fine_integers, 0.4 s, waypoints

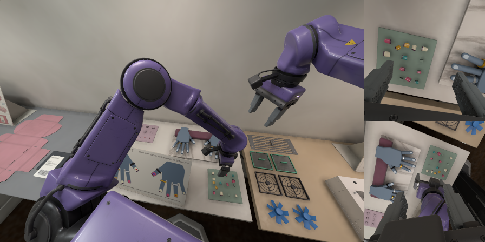R 498 -97 423, -1 0 -100, -70 -71 1, 60. L 424 -34 148, 1 0 -100, 95 32 1, 94. Base. Camera 123 31 705, 63 27 -73, 40 -92 0
49768,-9674,42283,29025,-11905,-80,6000,42403,-3416,14792,18249,25483,147,9399,0,0,0

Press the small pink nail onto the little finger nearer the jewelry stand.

49876,-9641,42269,28998,-11983,-52,6000,37393,-3173,14777,18696,25284,37,9399,6,0,1
